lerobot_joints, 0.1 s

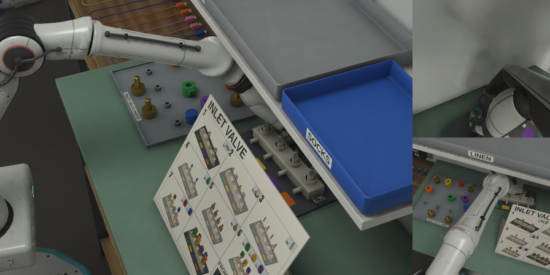R joints -1 28 83 -36 31 63, 848 7 74, 31 26 -91, 74 -67 6, 21, tips 22 37 177, 22 96 178, 9 63 93, -14 59 84, -31 57 77. Torso joints 320. Base. Camera 407 -1131 1130, 14 72 -68, 98 -22 -3
{"j1.pos": -1.4, "j2.pos": 27.5, "j3.pos": 83.2, "j4.pos": -35.6, "j5.pos": 31.5, "j6.pos": 62.8, "grip.pos": 15, "thumb_x.pos": 21.7, "thumb_y.pos": 37.0, "thumb_z.pos": 176.5, "index_x.pos": 21.5, "index_y.pos": 95.5, "index_z.pos": 177.6, "middle_x.pos": 9.4, "middle_y.pos": 62.5, "middle_z.pos": 93.4, "ring_x.pos": -14.3, "ring_y.pos": 59.0, "ring_z.pos": 84.3, "little_x.pos": -31.0, "little_y.pos": 56.9, "little_z.pos": 76.6, "t1.pos": 320.1, "forward.pos": 0.0, "left.pos": 0.0, "turn_left.pos": 0.0}

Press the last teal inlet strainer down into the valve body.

{"j1.pos": -4.9, "j2.pos": 27.0, "j3.pos": 83.2, "j4.pos": -49.4, "j5.pos": 36.9, "j6.pos": 71.3, "grip.pos": 20, "thumb_x.pos": 21.2, "thumb_y.pos": 32.6, "thumb_z.pos": 176.5, "index_x.pos": 20.8, "index_y.pos": 100.7, "index_z.pos": 177.4, "middle_x.pos": 9.4, "middle_y.pos": 62.2, "middle_z.pos": 99.7, "ring_x.pos": -14.3, "ring_y.pos": 57.5, "ring_z.pos": 90.0, "little_x.pos": -30.3, "little_y.pos": 56.3, "little_z.pos": 81.3, "t1.pos": 320.1, "forward.pos": -0.1, "left.pos": 0.2, "turn_left.pos": 0.0}
